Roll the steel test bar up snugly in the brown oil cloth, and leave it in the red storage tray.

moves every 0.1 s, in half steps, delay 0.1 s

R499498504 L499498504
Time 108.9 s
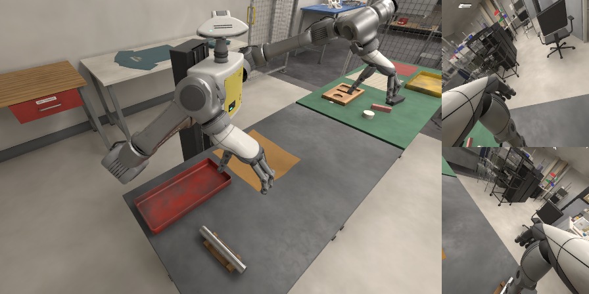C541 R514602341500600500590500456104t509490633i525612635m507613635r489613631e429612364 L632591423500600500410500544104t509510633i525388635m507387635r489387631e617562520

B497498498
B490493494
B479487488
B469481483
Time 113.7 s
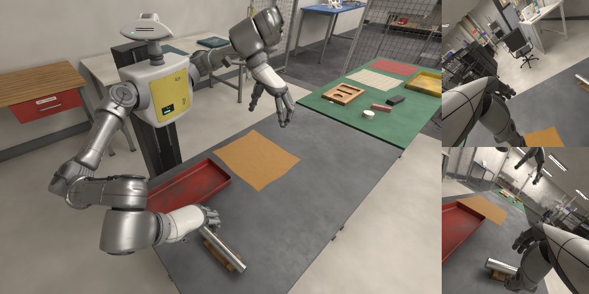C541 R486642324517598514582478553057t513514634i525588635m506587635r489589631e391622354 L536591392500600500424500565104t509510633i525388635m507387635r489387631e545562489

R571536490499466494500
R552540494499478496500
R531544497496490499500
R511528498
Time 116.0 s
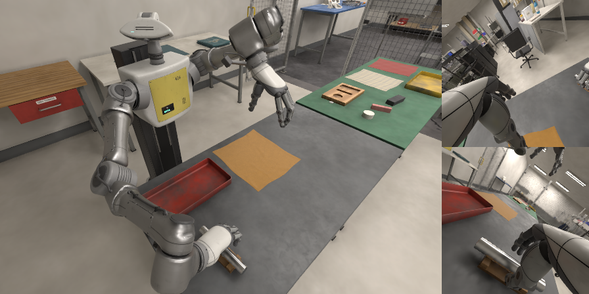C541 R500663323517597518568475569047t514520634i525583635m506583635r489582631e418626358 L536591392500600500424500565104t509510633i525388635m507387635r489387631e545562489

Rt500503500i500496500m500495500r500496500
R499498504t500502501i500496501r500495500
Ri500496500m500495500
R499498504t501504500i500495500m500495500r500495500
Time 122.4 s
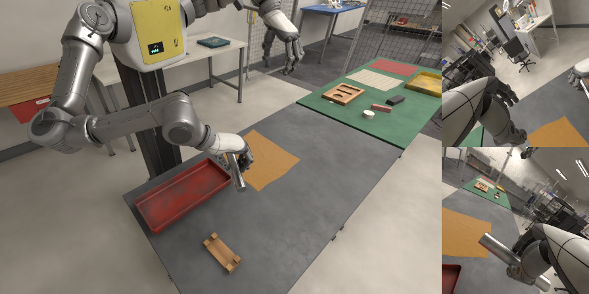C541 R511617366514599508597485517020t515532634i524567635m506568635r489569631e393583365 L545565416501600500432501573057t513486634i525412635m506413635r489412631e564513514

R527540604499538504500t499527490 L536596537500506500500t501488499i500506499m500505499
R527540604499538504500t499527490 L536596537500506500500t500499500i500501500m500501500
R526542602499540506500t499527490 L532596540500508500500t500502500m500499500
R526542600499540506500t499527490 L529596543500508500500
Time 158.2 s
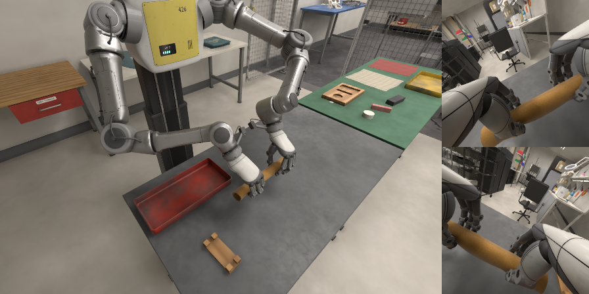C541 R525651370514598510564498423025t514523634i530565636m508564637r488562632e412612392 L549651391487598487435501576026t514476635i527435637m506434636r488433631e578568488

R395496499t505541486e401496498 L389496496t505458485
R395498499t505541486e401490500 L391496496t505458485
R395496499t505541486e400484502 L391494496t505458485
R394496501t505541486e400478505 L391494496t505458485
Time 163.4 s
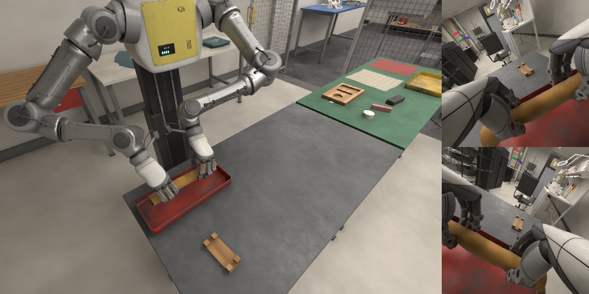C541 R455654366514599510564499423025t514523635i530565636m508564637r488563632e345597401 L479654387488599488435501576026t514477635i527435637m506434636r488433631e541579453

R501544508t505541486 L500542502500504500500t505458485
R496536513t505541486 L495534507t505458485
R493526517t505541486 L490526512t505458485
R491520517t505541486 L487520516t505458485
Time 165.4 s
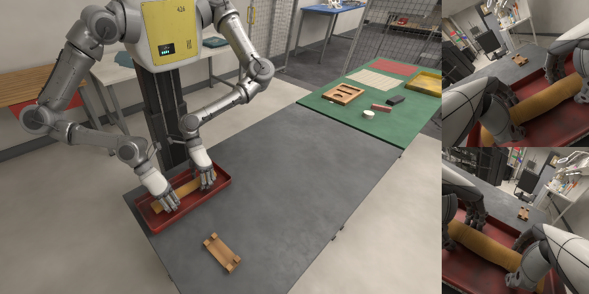C541 R453667370514598510563499423051t513518634i525584635m507588634r488583631e345602409 L477667390488599489437501577049t513482634i525416635m506417635r488417631e538585455

R500452502i500499500m499500501 L501452504i500501500
R496426499m500496501e485458467 L505426507e523468494
R492410497m500495501e481444458 L509410510
R486402489 L516404515
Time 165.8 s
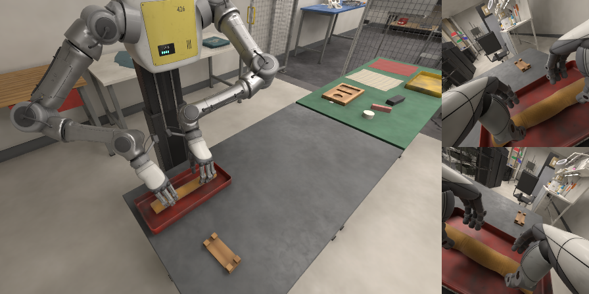C541 R452653369514598510563499422049t513518634i525583635m506585635r488584631e342595403 L477653390488599488437501577048t513481634i525417635m506417636r488417631e543578454

R478404484m500498500 L523406522
R478420486 L523420522
R482438489 L519438517
R489462494 L510462512500500500500
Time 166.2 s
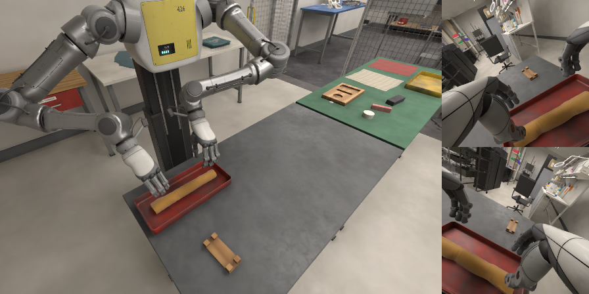C541 R448638366514599510563499422048t513518634i525583635m506583635r488584631e338584398 L481638394487598488437501577048t513481634i525417635m506417636r488417631e549569454

L505484507
R500496502
hold
R500498502
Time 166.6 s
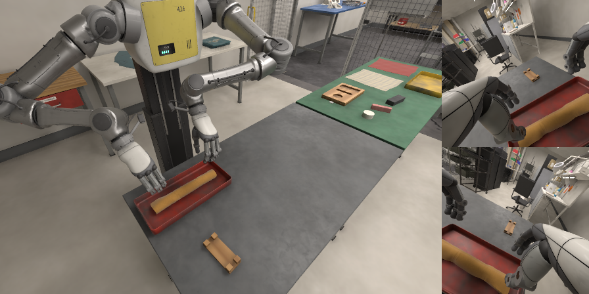C541 R447635365514598510563499423048t513518634i525583635m506583635r488584631e336580396 L482634394488599488437501577048t513481634i525417635m506417636r488417631e551566454

hold
L502498502
R501498504 L506500503
R503498505
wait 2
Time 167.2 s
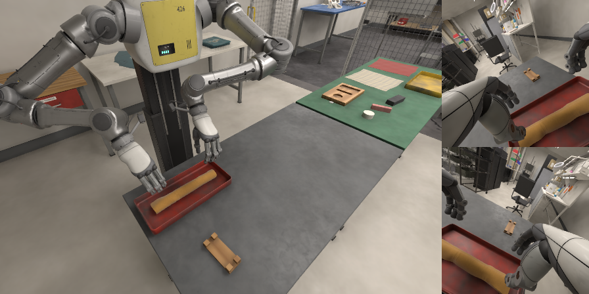C541 R447635365514598510563499423048t513518634i525583635m506583635r488584631e336580396 L483635394488599488437501577048t513481634i525417635m506417636r488417631e551566454

L502498502
hold
hold
hold
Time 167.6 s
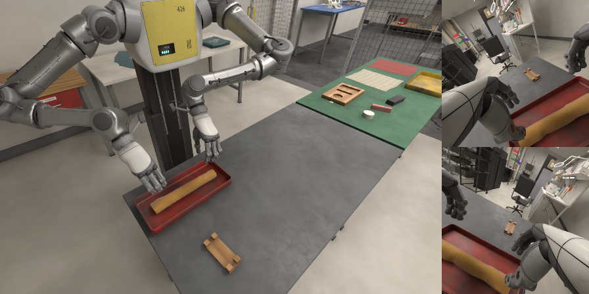C541 R447635365514598510563499423048t513518634i525583635m506583635r488584631e336580396 L483635394488599488437501577048t513481634i525417635m506417636r488417631e552566454

hold
hold
hold
hold
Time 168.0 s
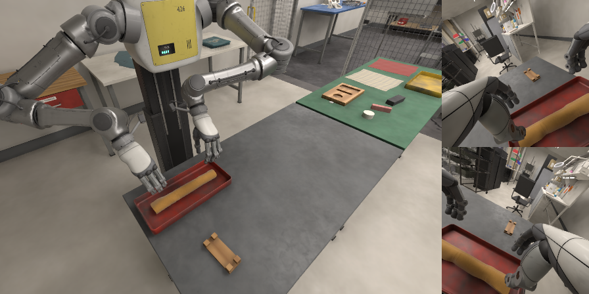C541 R447635365514598510563499423048t513518634i525583635m506583635r488584631e336580396 L483635394488599488437501577048t513481634i525417635m506417636r488417631e552566454

done
